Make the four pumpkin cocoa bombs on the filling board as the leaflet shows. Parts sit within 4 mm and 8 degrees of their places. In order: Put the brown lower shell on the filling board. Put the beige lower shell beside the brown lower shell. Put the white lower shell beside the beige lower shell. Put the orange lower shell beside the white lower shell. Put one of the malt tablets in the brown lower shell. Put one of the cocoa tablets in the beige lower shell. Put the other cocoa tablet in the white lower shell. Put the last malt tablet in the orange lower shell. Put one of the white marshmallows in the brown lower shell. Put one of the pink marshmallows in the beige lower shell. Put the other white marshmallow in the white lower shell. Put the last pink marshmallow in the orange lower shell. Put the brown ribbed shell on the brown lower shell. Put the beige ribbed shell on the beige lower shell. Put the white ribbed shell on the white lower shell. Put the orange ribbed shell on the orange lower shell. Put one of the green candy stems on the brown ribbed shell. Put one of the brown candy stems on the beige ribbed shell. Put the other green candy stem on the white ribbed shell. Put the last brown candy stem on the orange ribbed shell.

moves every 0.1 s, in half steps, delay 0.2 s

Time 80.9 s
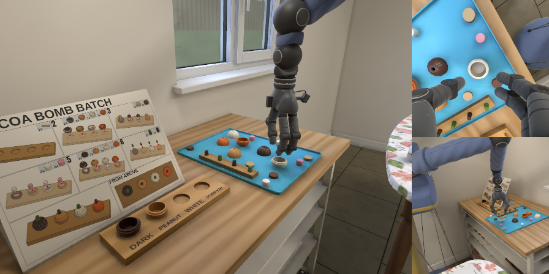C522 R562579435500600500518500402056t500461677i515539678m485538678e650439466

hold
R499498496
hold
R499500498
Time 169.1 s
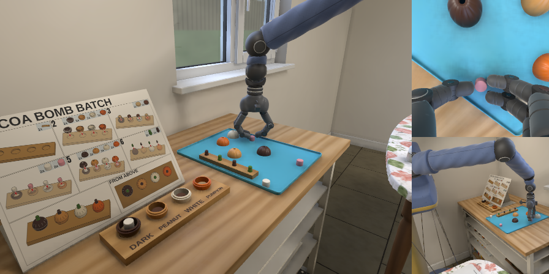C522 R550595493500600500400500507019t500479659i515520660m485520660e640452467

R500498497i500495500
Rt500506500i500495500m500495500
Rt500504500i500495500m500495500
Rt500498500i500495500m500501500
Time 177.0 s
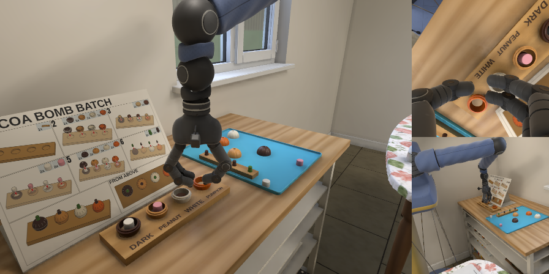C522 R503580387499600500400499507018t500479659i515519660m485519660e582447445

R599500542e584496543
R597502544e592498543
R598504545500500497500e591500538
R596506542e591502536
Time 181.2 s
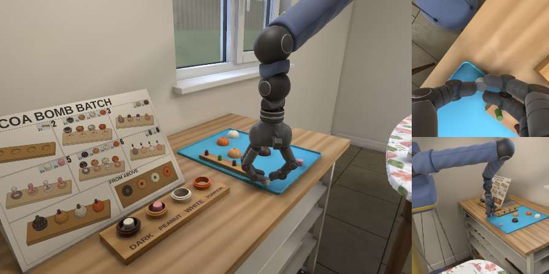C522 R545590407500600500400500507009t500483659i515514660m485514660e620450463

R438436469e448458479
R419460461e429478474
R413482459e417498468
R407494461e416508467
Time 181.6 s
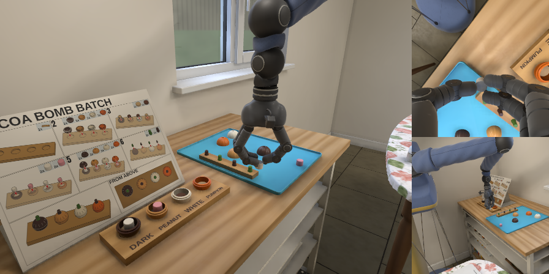C522 R535575402500600500400500507009t500483659i515514660m485514660e610441458

R406496464e420510466
R406498467i500499499e425510465
R404498471e424510461
R404500474e428510460
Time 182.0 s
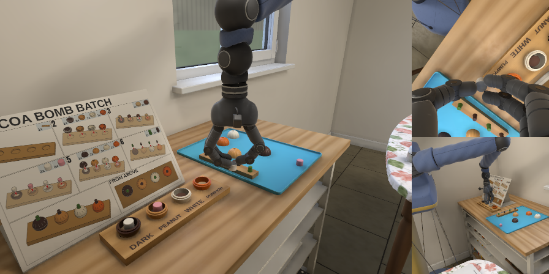C522 R513574394501600500400501507009t500483659i515514660m485514660e591442450

R404500478e428516457
R414508481e441516463
R429514484
R459520489
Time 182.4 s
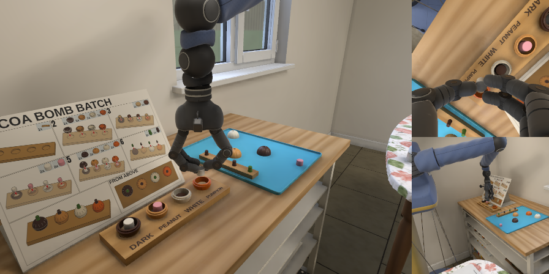C522 R495575390501600500400501507009t500483659i515514660m485514660e576444441

R484520495
R497514500
R502506499
hold
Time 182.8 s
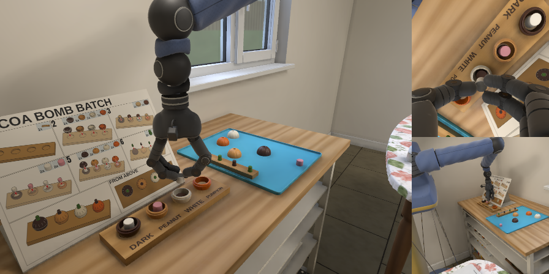C522 R487579388501600500400501507009t500483659i515514660m485514660e571448438

hold
R500512497
R500526497
R500534500
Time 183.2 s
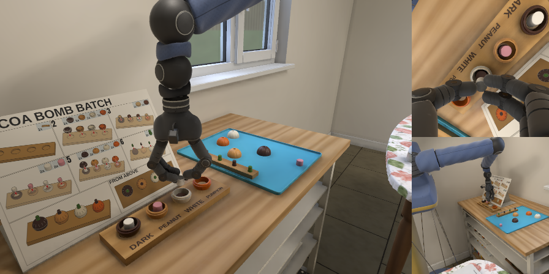C522 R487581388500600500400500507009t500483659i515514660m485514660e571449438

R500532500
R500524497
R500516497
hold
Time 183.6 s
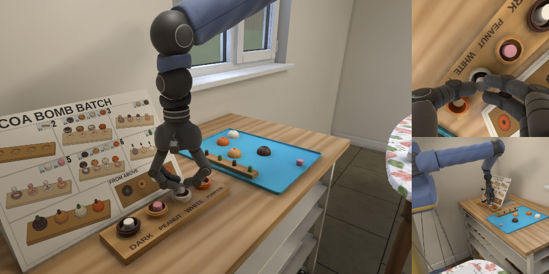C522 R487588389500600500400500507009t500483659i515514660m485514660e570454438

R500502497t500499500i500501500m500501500
Rt500497500i500503500m500503500e499498498
Rt500496500i500504500m500504500
Ri500504500m500504500
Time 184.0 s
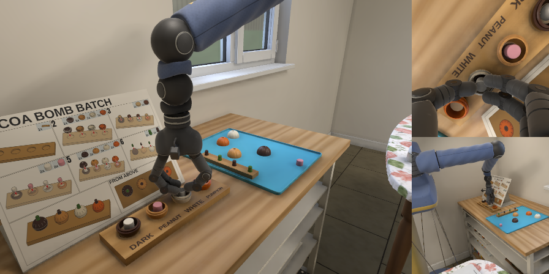C522 R487589389500600500400500507009t500483659i515514660m485514660e570454438

Ri500503500m500503500
hold
hold
hold
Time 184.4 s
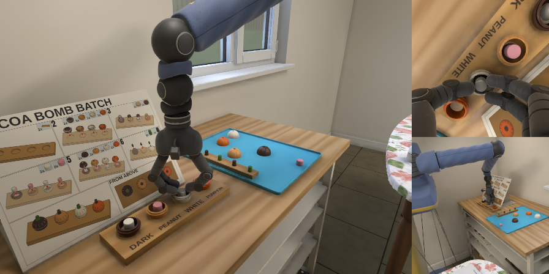C522 R487589389500600500400500507018t500479659i515519660m485519660e570454437

R500478497
R507460502
R536456517
R570466534500498500500e563472542
R590476547500496500500e581474551
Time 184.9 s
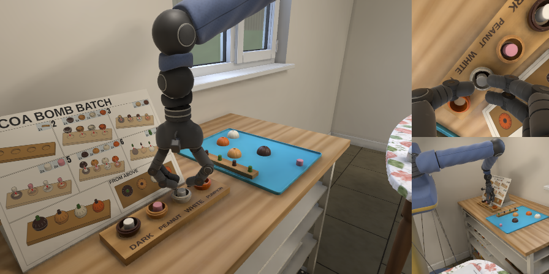C522 R490583390500600500400500507018t500479659i515519660m485519660e574450440

R596486549500494500500e585482551
R599492550500494500500e592486550
R599494550499496498500e594490546
R596496549500494497500e594494543
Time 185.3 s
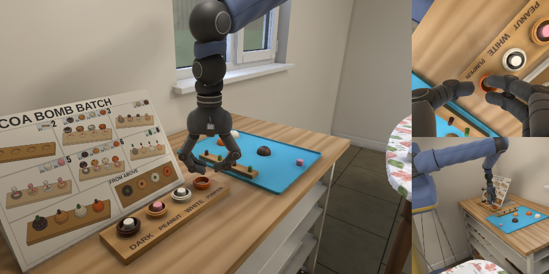C522 R511580401499600500400499503018t500479659i515519660m485519660e593444451

R596498549500494497500e592492537
R599500550500494497500e598492535
R599498550499494498500e607492533
R598496551500494500500e608492528
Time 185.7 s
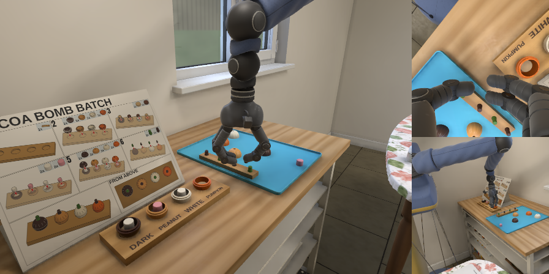C522 R535580414499600500400499498018t500479659i515519660m485519660e614442460

R598498551502494499500e607492523
R596500549500496497500e606496519
R596500549500496497500e608500515
R598502551499494498500e611502510
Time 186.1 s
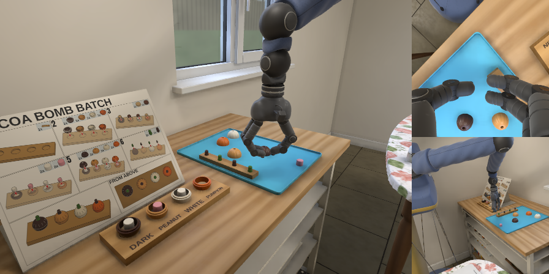C522 R553580424499600500400499495018t500479659i515519660m485519660e638440465

R598506548499494498500e611506505
R590512544502496499500e613532506
R577520537502496499500e605552505
R547526524
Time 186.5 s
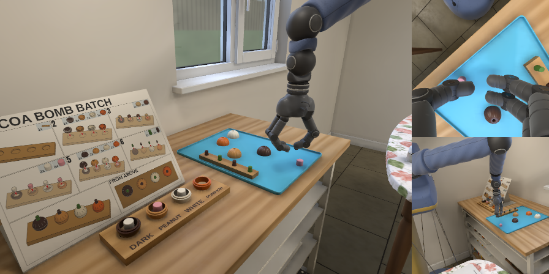C522 R574582435499600500400499491018t500479659i515519660m485519660e662442467

R520526510
R503516500
R498504497
hold
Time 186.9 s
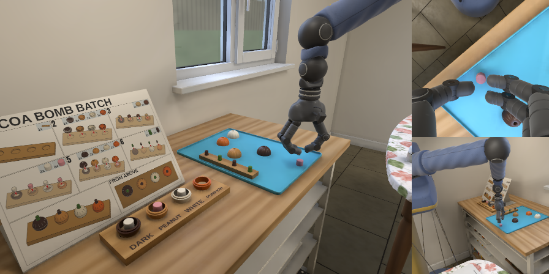C522 R580587439500600500401500490018t500479659i515519660m485519660e670449467

hold
R500506497
R500518497
R500526497
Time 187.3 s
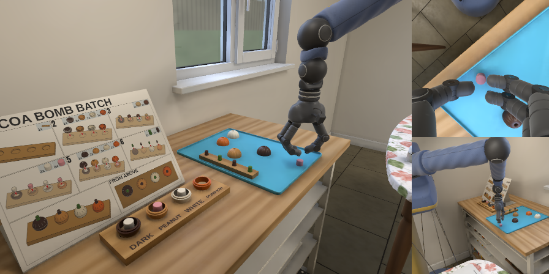C522 R581589439500600500401500490018t500479659i515519660m485519660e670449467

R500526497
R499520496
R499512496
R500506497
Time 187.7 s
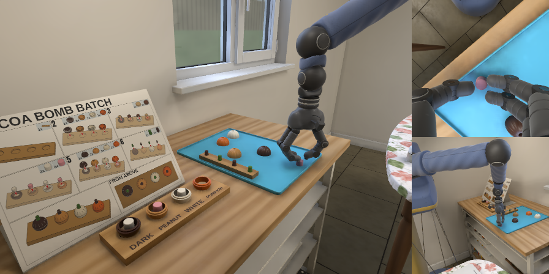C522 R581594439500600500401500490018t500479659i515519660m485519660e669453467

R500500497
hold
Rt500505500i500496500m500496500
Rt500506500i500495500m500495500
hold
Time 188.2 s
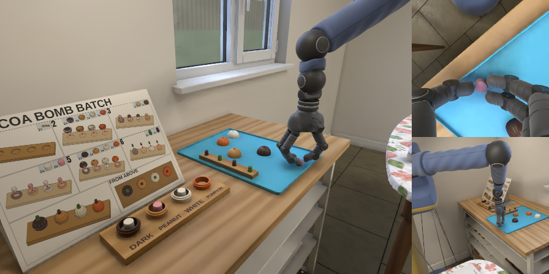C522 R581595438500600500401500490016t500480659i515519660m485519660e669454467

Rt500504500i500495500m500495500
Rt500499500i500499500m500499500
Rt500499499
Ri500500499m500500499
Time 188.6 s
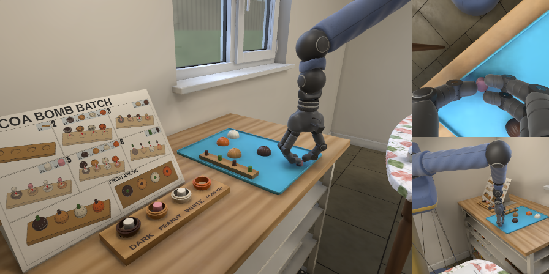C522 R581595438500600500401500490009t500484659i515515661m485515661e669454467

Rt500501499i500499499m500499499
hold
Ri500499500m500499500
hold
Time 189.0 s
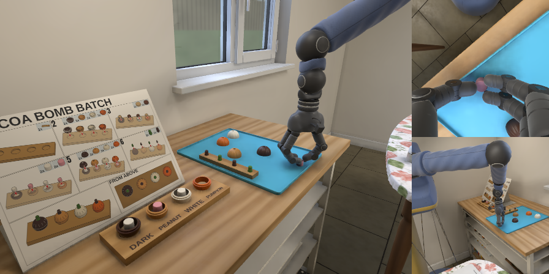C522 R581595438500600500401500490009t500483658i515515660m485515660e669454468

R499494498
R498478497
R494458495e503474498
R477436487e490460497
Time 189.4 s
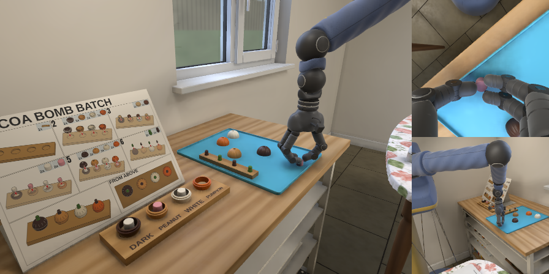C522 R580593438500600500401500490009t500483658i515515660m485515660e669453467

R456420479e473454498
R431426467e440460498
R414446461e415470498
R401464458e398482496
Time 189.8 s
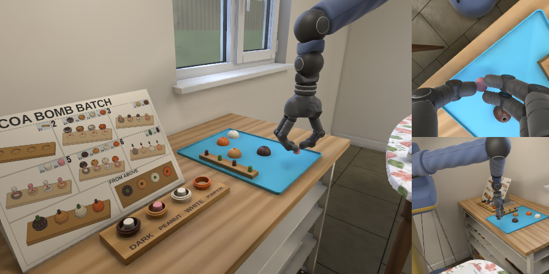C522 R572579434499600500401499490009t500483658i515514660m485514660e662444467

R399476454e397492494
R399486452e396498490
R399492452e395504485
R398494453e397506481
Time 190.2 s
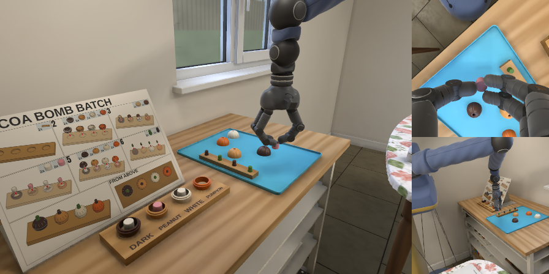C522 R551573425500600500401500490009t500483658i515514660m485514660e638440465

R398496453e400510479
R396500451e398510473
R398500453
R399502452
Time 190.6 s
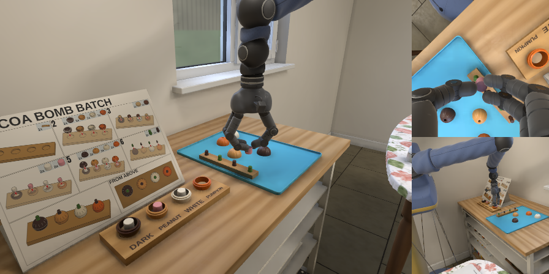C522 R528573416501600500401501490009t500483658i515514660m485514660e614441460

R400504453e409516464
R407510456e411516460
R419514461
R448522475
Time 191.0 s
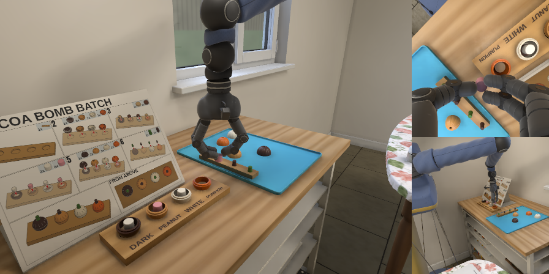C522 R505575405501600500401501490009t500483658i515514660m485514660e593444451

R479524489
R495516496
hold
hold
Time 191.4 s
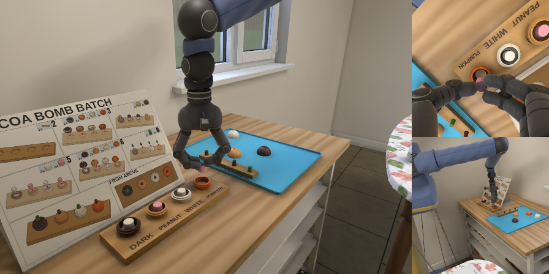C522 R500579403500600500401500490009t500483658i515514660m485514660e587448448

hold
R500512497
R502528499
R502536499
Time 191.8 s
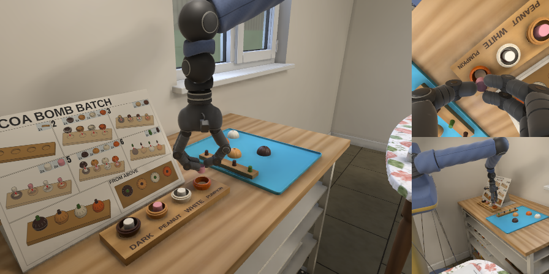C522 R500582403500600500401500490009t500483658i515514660m485514660e586449448

R502532499
R500524497e497516500
R500516497t500501500
R500506497
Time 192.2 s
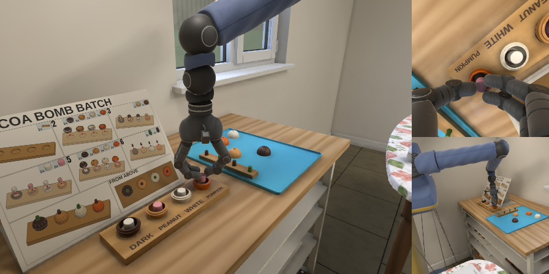C522 R500588403500600500401500490009t500483658i515514660m485514660e586454448

R500502497t500499500i500501500m500501500
Rt500497500i500503500m500503500
Rt500496500i500504500m500504500
Ri500504500m500504500
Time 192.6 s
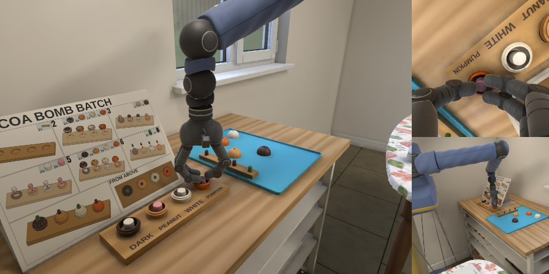C522 R500589403500600500401500490010t500483659i515515660m485515660e585455448

Rt500498500i500503500m500503500
hold
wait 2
R499480498
R500462497
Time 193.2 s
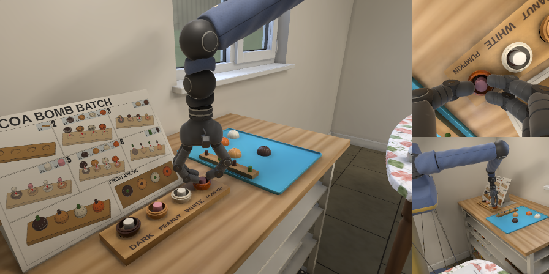C522 R500589403500600500401500490018t500479659i515519660m485519660e585455448

R500450497
R499452496
R498468497
Re500494500
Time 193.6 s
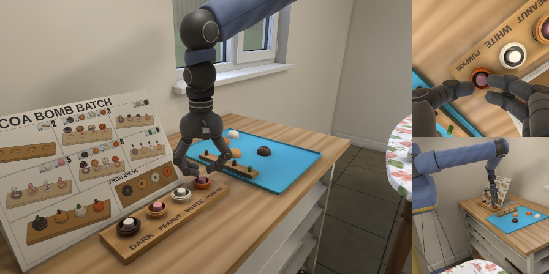C522 R500581403500600500401500490018t500479659i515519660m485519660e587449449

hold
hold
hold
hold
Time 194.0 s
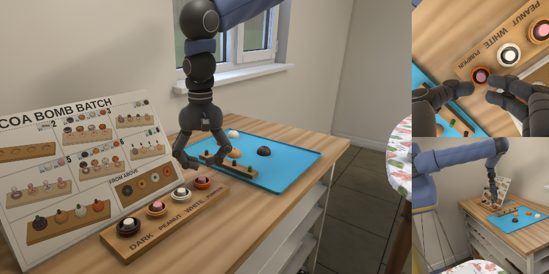C522 R500579403500600500401500490018t500479659i515519660m485520660e587448448

Rt500497503i500503503m500503503
R500498497t500487511i500518513m500518513
Rt500457521i500543520m500543520
Rt500440516i500558515m500558515
Rt500449507i500552505m500552505
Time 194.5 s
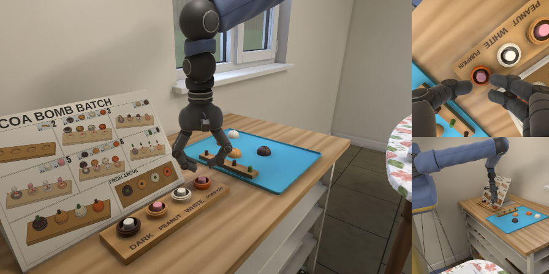C522 R500579403500600500401500490051t500464671i515537674m485537674e587448448

Rt500468497
Rt500485496i500514497m500514497
Rt500493498
Rt500496499
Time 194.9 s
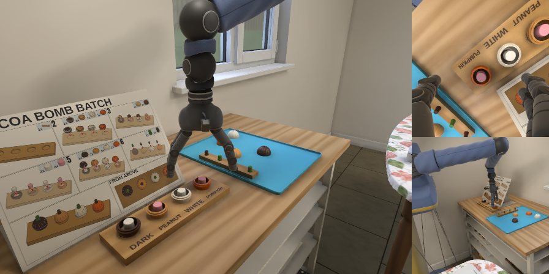C522 R500579403500600500401500490152t500411677i515588679m485588679e587448448

Rt500499500
R503490500
R506480505
R514476512t500509500i500491500m500492500
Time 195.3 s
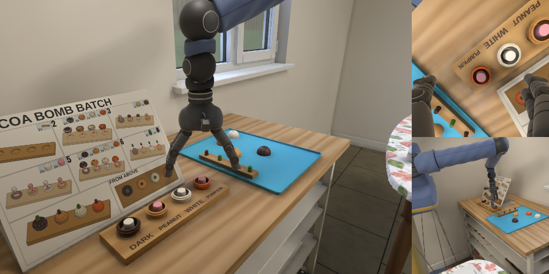C522 R500579403500600500401500490152t500407676i515590678m485590678e587448449

R523478520t500512500i500488500m500488500
R529484528500498500500t500511500i500489500m500489500e532488515
R529488531t500509500i500489500m500489500e531486514
R528492529500498500500t500507500i500489500m500489500
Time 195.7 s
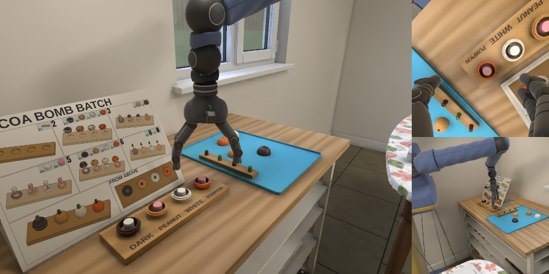C522 R506574409500600500401500489136t500420677i515578678m485578678e593445451

R529494528500498500500t500507500i500489500m500489500
R530494529500496500500t500506500i500489500m500489500
R530494529t500507500i500489500m500489500
R529494528502498499500t500507500i500489500m500489500
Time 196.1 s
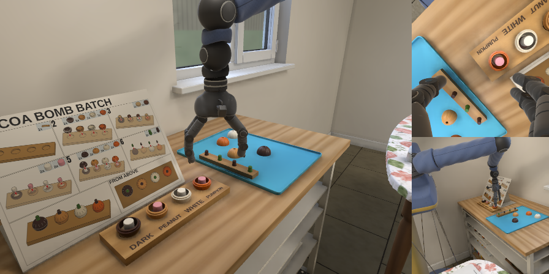C522 R511574415500600500401500487116t500428677i515566678m485566678e601443455

R529494528502498499500t500508500i500489500m500489500
R529496528500496500500t500508500i500489500m500489500e535496513
R531496529t500509500i500488500m500489500e534496511
R531496529500498500500t500509500i500488500m500488500e534498511
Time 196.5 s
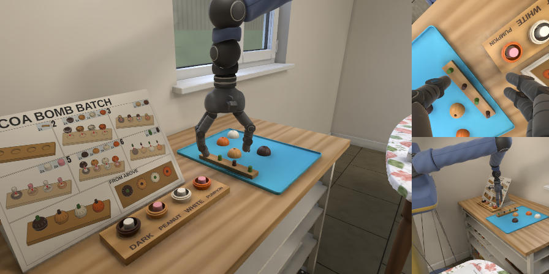C522 R518573422500600500401500485094t500436677i515553678m485553678e609442458

R531498529502498499500t500509500i500488500m500488500e534498511
R529498528502496499500t500509500i500489500m500488500e534502511
R528496529t500510500i500495500m500495500e537500512
R531496529500498500500t500511500i500496500m500495500e536500510
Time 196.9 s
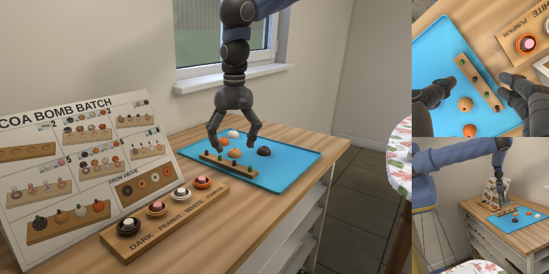C522 R525573429500600500402500483067t500449677i515538678m485538678e617441460

R531498529500498500500t500512500e539498511
R531498529500496500500t500501499e535500509
R531498529t500503499i500495499m500496499e531500507
R529498528500496500500i500499500m500499500
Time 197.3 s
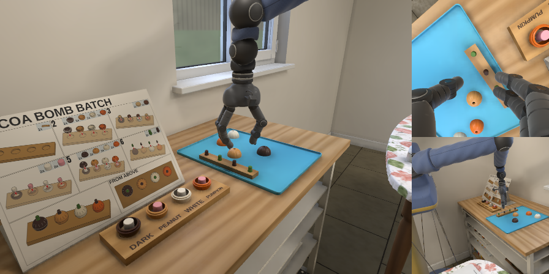C522 R531573436499600500402499481054t500459677i515535678m485535678e625440462

R529498528t500506499i500497499m500498499
R531498529502498499500t500508499i500497499m500496499
R531498529502498499500t500500501i500501500m500501500
R529500528500496500500t500501500i500499500m500499500
